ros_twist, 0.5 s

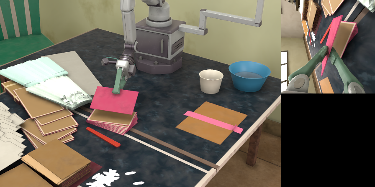R 489 77 608, 81 18 -56, -54 -13 -83, 1. Camera 1573 822 1333, -75 -44 -49, -50 86 -1

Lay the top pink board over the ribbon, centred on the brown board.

twist: {linear: {x: -0.010, y: 0.025, z: 0.010}, angular: {x: 0.00, y: 0.01, z: 0.12}}
gripper: {position: 0.000}
